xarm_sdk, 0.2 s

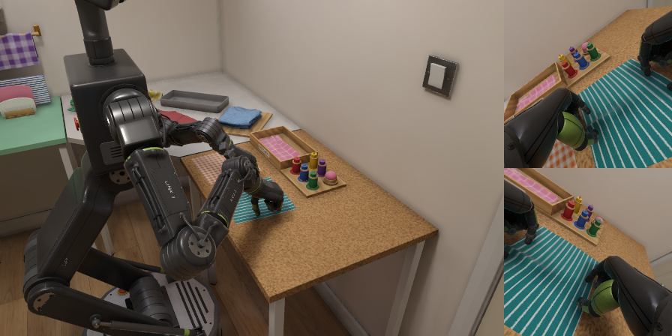R 372 -224 15, 0 13 -99, 100 -2 -1, 20, tips 15 22 124, 15 71 126, 7 43 74, -10 40 66, -21 39 59. L 383 -60 14, -2 -14 -99, -99 11 1, 21, tips 16 -22 123, 16 -71 125, 6 -44 72, -10 -40 64, -21 -39 58. Base. Camera -60 -1046 731, 36 77 -52, 90 -44 -1
right.set_servo_cartesian([371.9, -223.9, 15.0, -179.6, -7.6, 88.6])
right.set_gripper_position(177)
right.move_thumb(15.2, 22.0, 124.5)
right.move_index(15.4, 70.8, 125.7)
right.move_middle(6.7, 43.1, 74.1)
right.move_ring(-9.7, 40.0, 66.0)
right.move_little(-21.3, 39.3, 59.4)
left.set_servo_cartesian([383.0, -59.8, 14.2, 179.7, -7.9, -96.4])
left.set_gripper_position(182)
left.move_thumb(15.7, -21.5, 123.5)
left.move_index(16.0, -70.6, 124.5)
left.move_middle(6.1, -43.6, 72.4)
left.move_ring(-9.9, -40.1, 64.5)
left.move_little(-21.1, -39.4, 58.3)
base.move(0.0, 0.0, 0.0)

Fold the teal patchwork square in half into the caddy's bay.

right.set_servo_cartesian([369.9, -223.2, 9.3, -178.8, -7.7, 88.6])
right.set_gripper_position(192)
right.move_thumb(14.2, 20.9, 124.6)
right.move_index(15.8, 72.5, 126.2)
right.move_middle(6.7, 43.1, 74.2)
right.move_ring(-9.8, 40.1, 65.7)
right.move_little(-20.9, 39.3, 59.3)
left.set_servo_cartesian([382.9, -59.3, 12.1, 179.4, -7.7, -96.4])
left.set_gripper_position(15)
left.move_thumb(16.7, -33.5, 121.5)
left.move_index(17.0, -58.6, 122.5)
left.move_middle(6.0, -43.6, 69.4)
left.move_ring(-9.9, -40.2, 61.5)
left.move_little(-20.5, -39.4, 56.4)
base.move(-0.1, 0.0, 0.0)
